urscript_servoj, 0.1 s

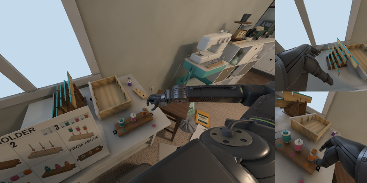R joints 46 92 -69 138 53 -35 59, 384 -246 135, -3 32 -95, 99 15 1, 17, tips 12 18 105, 13 60 106, 5 36 62, -8 34 55, -18 33 50. L joints 84 86 -59 113 90 -68 57, 490 343 371, 15 -48 -87, -96 -29 0, 81, tips 13 10 103, 18 -89 104, 3 -90 105, -11 -90 102, -24 -88 86. Torso joints 690. Base. Head -26 46. Camera 125 -35 602, 63 -31 -72, -44 -90 0
servoj([0.8009, 1.6072, -1.2023, 2.4052, 0.9312, -0.6091, 1.0250]) # right
rq_move(200) # right
set_thumb([0.012, 0.018, 0.105]) # right
set_index([0.013, 0.060, 0.106]) # right
set_middle([0.005, 0.036, 0.062]) # right
set_ring([-0.008, 0.034, 0.055]) # right
set_little([-0.018, 0.033, 0.050]) # right
servoj([1.4662, 1.4932, -1.0319, 1.9719, 1.5678, -1.1816, 0.9881]) # left
rq_move(0) # left
set_thumb([0.013, 0.010, 0.103]) # left
set_index([0.018, -0.089, 0.104]) # left
set_middle([0.003, -0.090, 0.105]) # left
set_ring([-0.011, -0.090, 0.102]) # left
set_little([-0.024, -0.088, 0.086]) # left
set_torso([0.690])
set_base([0.000, 0.000, 0.0000])
set_head([-0.4528, 0.7976])

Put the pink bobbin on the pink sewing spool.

servoj([0.7384, 1.7335, -1.3793, 2.4596, 0.5584, -0.4494, 1.3529]) # right
rq_move(198) # right
set_thumb([0.013, 0.019, 0.105]) # right
set_index([0.013, 0.061, 0.106]) # right
servoj([1.4662, 1.4905, -1.0323, 1.9696, 1.5659, -1.1828, 0.9883]) # left
set_middle([0.003, -0.089, 0.105]) # left
set_head([-0.4557, 0.7972])
